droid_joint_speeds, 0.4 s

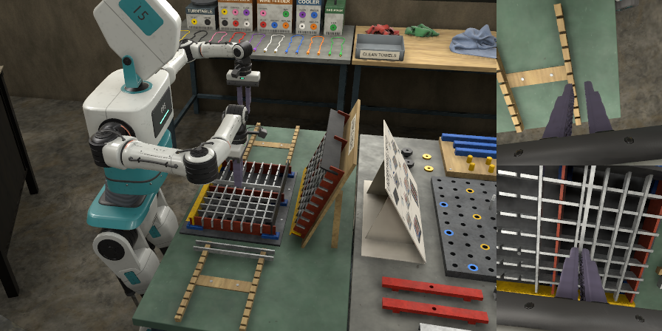R joints 93 20 -90 104 -87 91 90, 394 -31 113, -1 -1 -100, -8 -100 1, 4. L joints 93 87 -80 117 96 -101 116, 350 420 162, 0 0 -100, -100 7 0, 18. Torso joints 370. Base. Camera 643 -1403 1082, -13 83 -54, 99 14 -2

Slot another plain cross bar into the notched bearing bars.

[-0.02, -0.70, -0.01, -0.61, -0.02, -0.01, 0.10, 1.00, 0.00, 0.00, 0.00, 0.00, 0.00, 0.00, 0.00, 0.86, 0.000, 0.000, 0.000, 0.000]
